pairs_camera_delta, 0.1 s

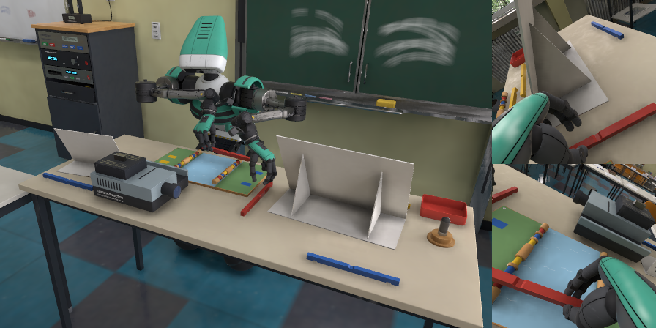R -149 -71 1702, 18 93 33, -49 38 -79, 9, tips 14 33 124, 23 56 126, 6 58 125, -10 43 56, -22 42 51. L 52 56 1442, -10 96 24, -90 -20 40, 28, tips 15 -25 125, 23 -68 125, 6 -68 125, -10 -40 67, -21 -39 60. Base. Camera 715, 2 -91 -42

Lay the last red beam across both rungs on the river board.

R: position x=-1 y=+11 z=+6 rotation rx=+0.4 ry=+1.7 rz=+1.0 grip=-9 thumb thumb_x=+6 thumb_y=+19 thumb_z=-6 index index_x=-2 index_y=-14 index_z=-6 middle middle_x=-1 middle_y=-5 middle_z=-2 ring ring_x=+0 ring_y=-1 ring_z=+0 little little_x=+1 little_y=+0 little_z=+0 | L: position x=+1 y=+18 z=+6 rotation rx=+0.0 ry=-0.5 rz=-0.2 grip=+1 thumb thumb_x=+0 thumb_y=-1 thumb_z=-1 index index_x=+0 index_y=+0 index_z=+0 middle middle_x=+0 middle_y=+0 middle_z=+0 ring ring_x=+0 ring_y=+0 ring_z=+0 little little_x=+0 little_y=+0 little_z=+0 | base forward=+0 left=+0 turn_left=+0.0
